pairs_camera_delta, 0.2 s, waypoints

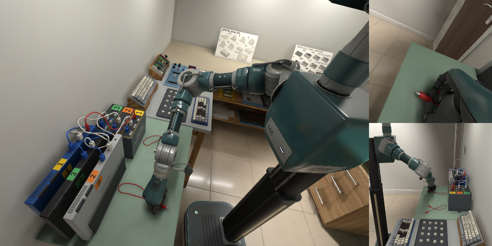R -99 334 684, -1 80 60, -39 55 -74, 1, tips 18 34 106, 19 57 108, 6 44 67, -10 41 59, -21 41 54. Base. Camera 716, 16 -72 -68

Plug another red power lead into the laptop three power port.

position x=+8 y=-5 z=+8 rotation rx=-0.1 ry=-0.1 rz=+0.0 grip=-1 thumb thumb_x=+0 thumb_y=+1 thumb_z=-1 index index_x=+0 index_y=-3 index_z=-2 middle middle_x=+0 middle_y=+0 middle_z=+0 ring ring_x=+0 ring_y=+0 ring_z=+0 little little_x=+1 little_y=+0 little_z=+0 | base forward=+0 left=+0 turn_left=+0.0
